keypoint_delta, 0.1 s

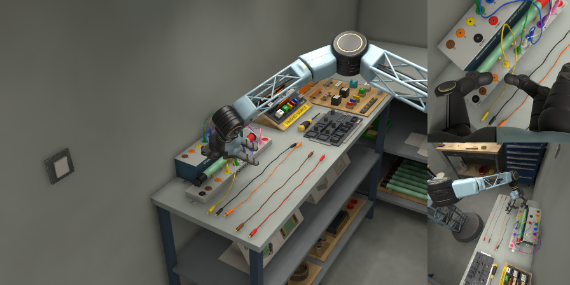R -33 964 1458, -11 84 54, 99 10 4, 21, tips 0 -23 158, 30 125 157, 0 21 160, -30 125 157. Base. Camera 1099, -4 52 85, 100 7 0

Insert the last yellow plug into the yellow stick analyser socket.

R470510463524529453516524447t500500500i500500500m500501500r500500500 B500500500
